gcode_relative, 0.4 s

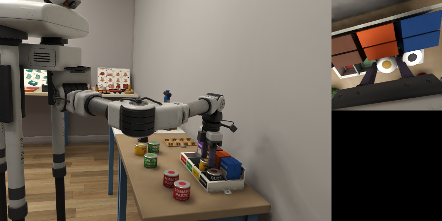R 748 38 72, -2 -1 -100, 33 -95 0, 53. Base. Camera 621 -958 452, -4 98 -20, 100 6 6

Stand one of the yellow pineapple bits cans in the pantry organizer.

G91 G1 X-2.0 Y-1.1 Z-13.0 A0.9 B-1.4 C-0.2 S49.9
